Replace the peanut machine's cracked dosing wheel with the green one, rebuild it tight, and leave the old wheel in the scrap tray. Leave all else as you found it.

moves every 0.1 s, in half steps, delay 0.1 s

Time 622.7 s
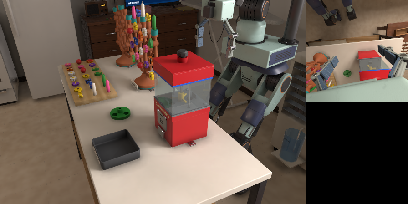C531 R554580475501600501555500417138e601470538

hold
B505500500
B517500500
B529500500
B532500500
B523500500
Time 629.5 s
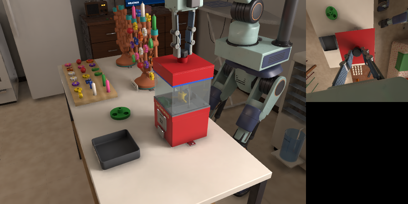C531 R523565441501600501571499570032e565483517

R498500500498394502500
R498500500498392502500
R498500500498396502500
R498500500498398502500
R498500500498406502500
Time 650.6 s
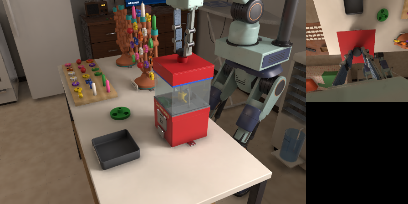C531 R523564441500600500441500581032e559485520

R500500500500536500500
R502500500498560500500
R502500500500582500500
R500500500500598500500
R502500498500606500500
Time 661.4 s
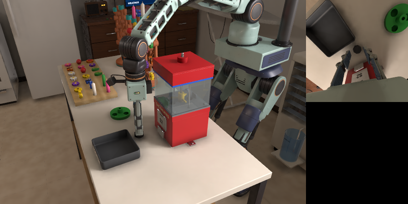C531 R486628434500600500487500599049e534526501

R500404500
R502402500
R504396502500504500500
R506396501500510500500
R508398501500518500500
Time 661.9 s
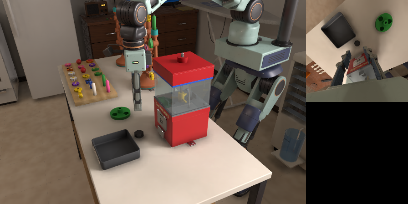C531 R486601434500600499489500599049e539514504

R512402501502524498500
R515406504502532498500
R517412504500538500500
R521418506500546500500
R525428505500552498500
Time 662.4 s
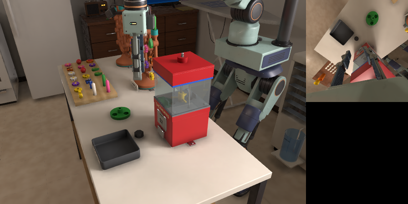C531 R489574435499600500518501598049e545506504

R527444505500560498500
R531458506500566498500
R533470506500572500500
R533478506502574500500
R535484506500578498500
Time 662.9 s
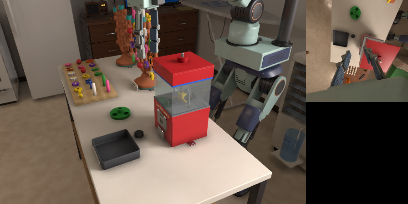C531 R498562436499600500572501569049e553497506

R535490506500576498500
R535492508500578498500
R533496506500576498500
R533498508500576498500
R535500508500578500500
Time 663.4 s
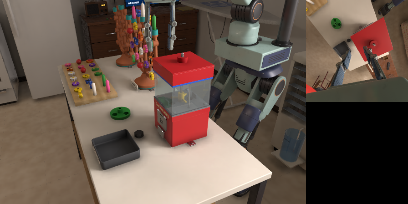C531 R507559438500600500600500504049e561489509

R535500506500578500500
R535502506500578498500
R535506508500576498500
R533508506500576498500
R531508504500570498500
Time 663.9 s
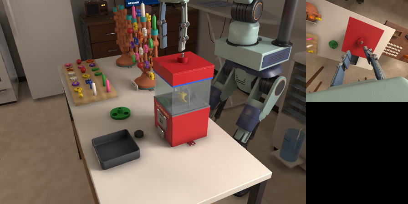C531 R517560440500600500577500436049e570483511

R527512505500560500500
R519512506500544500500
R512510503500528500500
R506506501500516500500
hold
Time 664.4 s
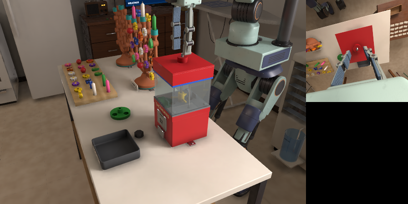C531 R522563441500600500542500409049e574481512

hold
hold
hold
R500508500
R500516500
R500522498500500498500
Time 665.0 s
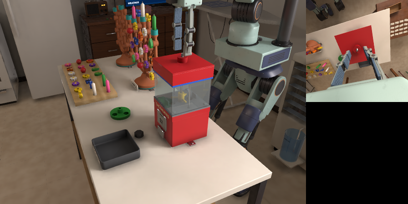C531 R522564441500600500541500409049e574481512

R500524500
R500522500
R500514500
R502508500
R500506500
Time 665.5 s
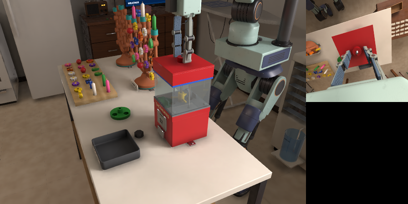C531 R522569441500600500541500409049e573482511

hold
hold
R500500500500500500467
hold
hold
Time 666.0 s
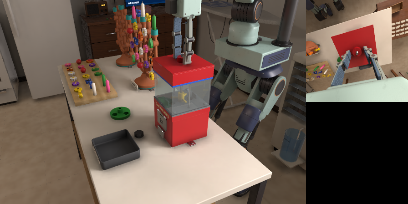C531 R522570441500600500541500409043e573482511

hold
hold
hold
hold
hold
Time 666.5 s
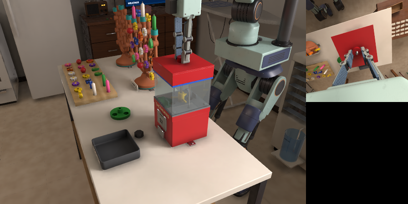C531 R522570441500600500541500409031e573482511

R500490500
R500480500
R500466500
R500454500
R502446500
R500442500
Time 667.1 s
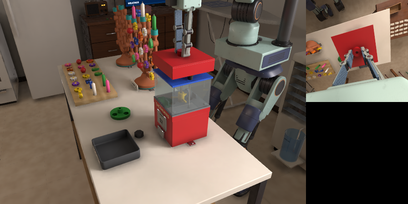C531 R522562441500600500541500409031e574481512

R500444500
R498450502
R495462511
R489474525
R481486541
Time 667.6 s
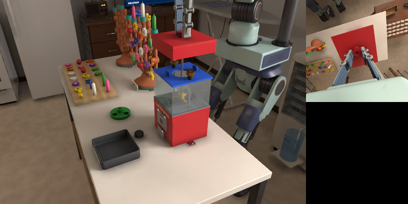C531 R522549443500600500541500409031e575480514

R474492557
R468502568
R465510577
R465520577502500500500
R466528572
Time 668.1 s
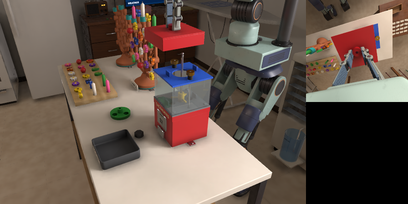C531 R514549460501600499541499409031e576476523

R469540564
R474552557
R476570551
R479584545
R484594534
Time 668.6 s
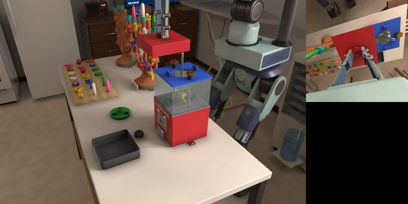C531 R506564476501600500541500409031e575475527

R487604528
R490606519
R494612515500498502500
R497610506
R500608502
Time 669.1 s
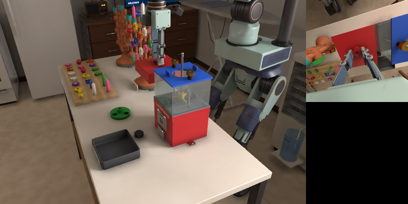C531 R504594483501600500542500409031e566480523

R500608500
R500604500
R500590498
R502574500
R502554500
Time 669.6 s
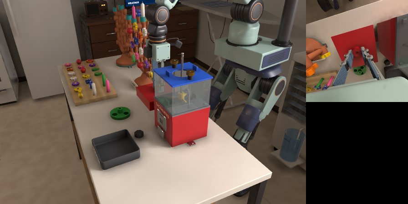C531 R504621483500600500542500409031e555489516

R500536500
R500522500
R500512500
R500506500
hold
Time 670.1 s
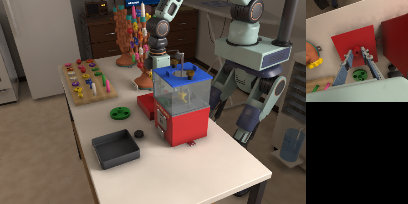C531 R504629483500600500542500409031e552492514

hold
R500504500
R500502500500500500519
R500500500
hold
hold
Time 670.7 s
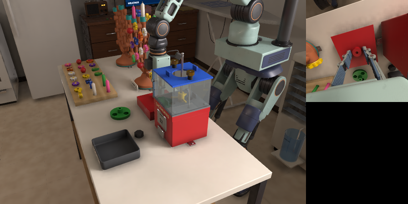C531 R504629483500600500542500409050e553492514

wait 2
R500498500
R500490500
R500480500
R500464500
R500448500
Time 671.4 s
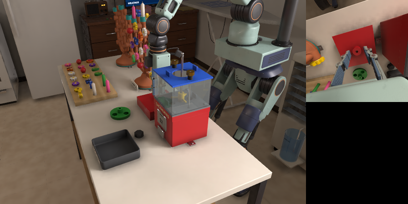C531 R504624483500600500542500409050e555490515

R500430500
R500418500
R504408496500504498500
R507406489500508498486
R510404481502512500500
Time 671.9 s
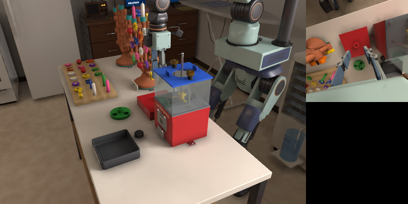C531 R504602481500600499539499408050e565481522

R513398472502518500500
R518402466500522498500
R519404457500526498500
R524410449500534498500
R527422440500538500500
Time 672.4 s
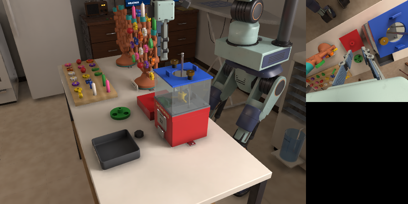C531 R509575471500600500517500401036e574476523

R530434432500542500500
R534446426500546498500
R537458419500552498500
R539470417500554498500
R540480413500554498500
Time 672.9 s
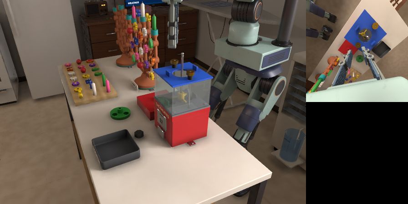C531 R518560451500600500472500404036e577478515

R538490415500554500500
R534506426498548500500
R529520436498542500500
R523536451498532500500
R516544466498520500500
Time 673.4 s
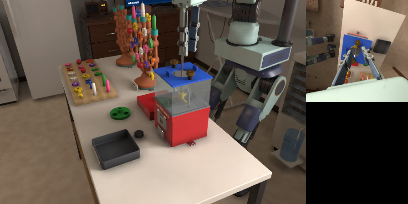C531 R527564431500600501435500424036e578485503

R506540485498510500500
R500532496
R500518500
hold
hold
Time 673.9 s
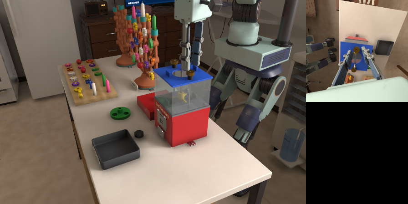C531 R528570429500600500432500427036e578486501

hold
hold
R500506502
R500514502
R500520500
R500524500
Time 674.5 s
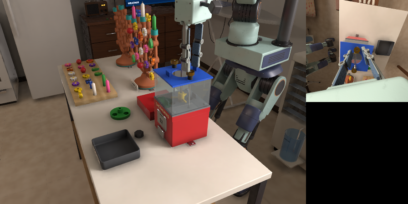C531 R528573429500600500432500427036e578486501

R500520500
R500514500
R500508500
R500504500
hold
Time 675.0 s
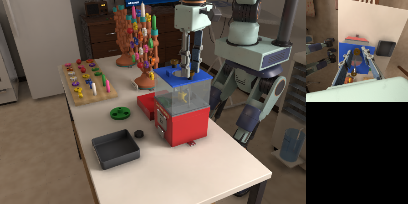C531 R528577429500600500432500427036e577487500

R500500500502500500476
hold
hold
hold
hold
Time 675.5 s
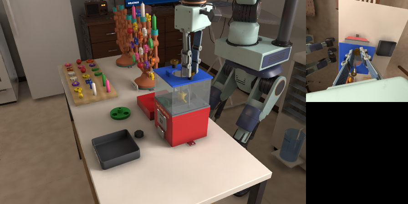C531 R528577429500600501432501427023e577487500

hold
hold
hold
R500500500498472500500
R498500500498440500500
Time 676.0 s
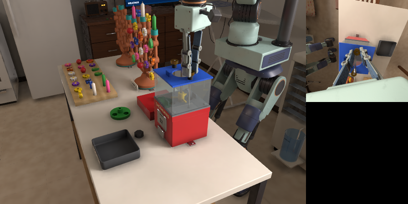C531 R528577429500600500438500422022e577487500

R498500500500414500500
R498500500500398500500
R500500500500394500500
R500500500500390502500
R500500500500392502500
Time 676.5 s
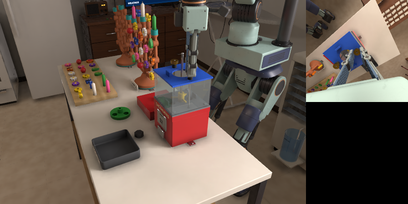C531 R528577429500600500526500403022e572487503

R498500500500392500500
R498500500500392500500
R498500500500390500500
R498500500500390500500
R498500500500392502500
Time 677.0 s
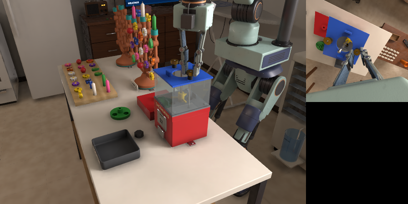C531 R528577429501600500596499472022e568487505

R498500502500392502500e476504515
R498500502500392502500
R498500502500392502500
R498500502500392502500
R498500502500394502500
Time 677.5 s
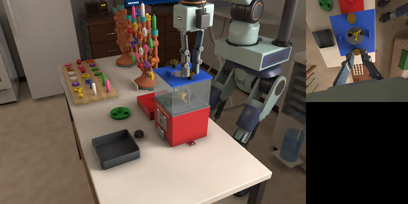C531 R528576429501600500574499567022e561489509

R498500502500390500500
R498500502500390500500
R498500502498392500500
R498500502498392500500
R498500502500394502500
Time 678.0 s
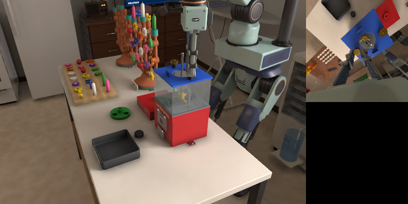C531 R528576429501600500480500598022e556491511

R498500502500404502500
R498500502500422500500
R498500502500452500500
hold
hold
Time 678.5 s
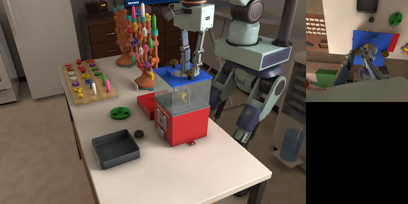C531 R528576429501600500429500570022e552493513

hold
R498500502500506500512
R498500502500514500500
R498500502500536500500
R498500502500560500500
R498500502500584500500
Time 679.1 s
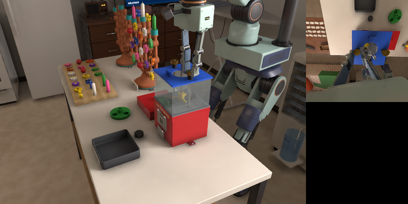C531 R528576429500600500443500582022e554492512

R498500502500600500500
R498500500500610500500
R502500498500610500500
R502500498500606500500
R502500500500604498500
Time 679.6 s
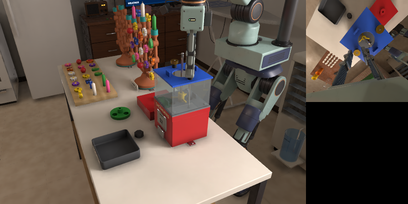C531 R528576429500600500535500594035e560489509

R500500500500604498500
R500500500500606500500
R502500500500606500500
R502500500500606500500
R500500500500606500500
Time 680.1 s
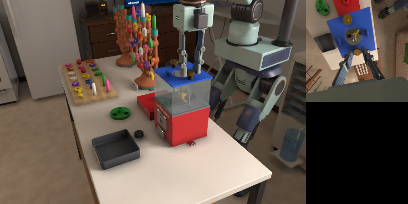C531 R528576430500600500598499522035e566488507

R500500500500606500500
R500498500500604500500
R500500500500606498500
R500500500500606498500
R500500500500608500500
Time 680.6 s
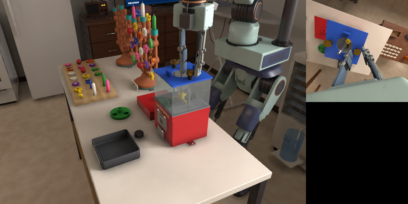C531 R528576430501600500570500429035e570487504

R500500500500606500500
R500500500500606500500
R500500500500606500500
R500500500500606500500
R500500500500606498500
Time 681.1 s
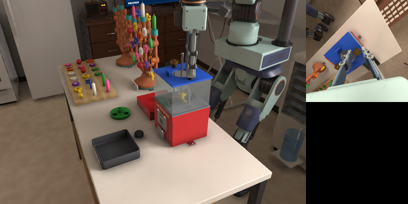C531 R528576429500600500477500403035e575487501

R500500500500606498500
R500500500500608500500
R500500500500604500500
R500500500500592500500
R500502500500580500477
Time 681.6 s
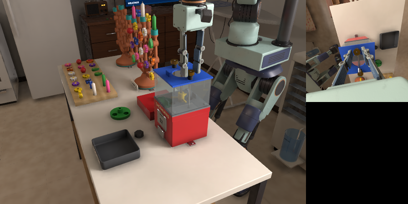C531 R528576430500600500406500465035e580487498

R502502500500552500500
R500500500500528500500
R498498500500506500500
R500498500500488500500
R500498500500464500500
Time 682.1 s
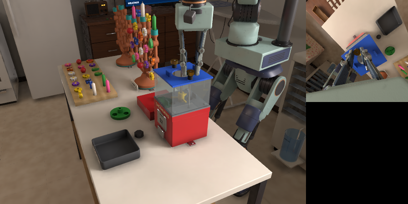C531 R528577429500600500400500497024e581487497

R500498500500440500500
R498498500500416500500
R498498500500402500500
R498498500500396502500
R500498500500396502500e478498517
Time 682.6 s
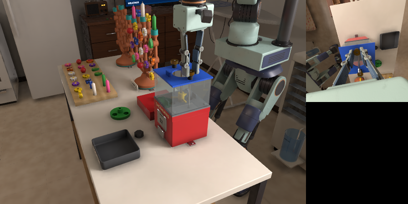C531 R528576429501600500426501432024e577487499

R498498500498392500500
R498498500498394500500
R498498500500394502500
R498498500500394502500
R498498500500394500500
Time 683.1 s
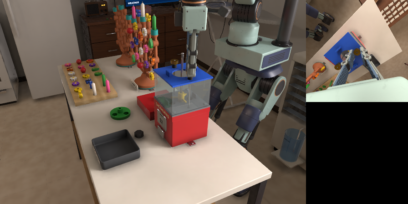C531 R528576429500600501519500402024e572487503

R498498500500396500500
R498498500500392500500
R498498500500392500500
R498498500500392502500
R498498500498394502500
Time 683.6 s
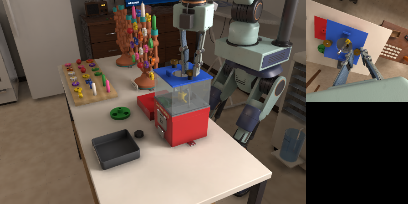C531 R528576429501600501593500463024e567488506

R498498500498392500500
R498498500500394502500
R498498500500394502500
R498498500500394502500
R498498502500394502500
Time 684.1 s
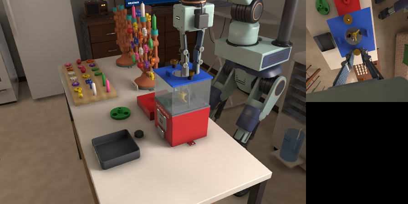C531 R528576429501600500580499559024e562489508

R498498502500392502500
R498498502498394502500
R498498502498392500500
R498498502500394500500
R498498502500396502500
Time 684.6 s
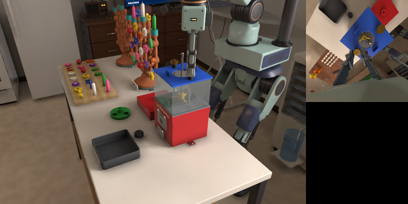C531 R528576429501600500491500600024e556491511

R498500502500408502500
R498500502500420500500
R498500502500454500500
hold
hold
